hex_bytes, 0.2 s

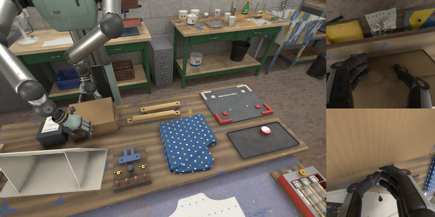R -388 653 479, 40 91 12, 87 -41 26, 0, tips 0 -8 144, 23 3 146, 0 6 147, -23 2 146. L -432 658 688, 11 91 -41, 99 -10 3, 60, tips 0 39 145, 23 -38 147, 0 -38 147, -23 -38 147. Base. Camera 717, -1 71 71, 100 1 0

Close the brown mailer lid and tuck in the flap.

800800800800800800FFF8008008008008008008008008008008008007B78198247EA7F880385C800800800800800800800800800800800800800800800
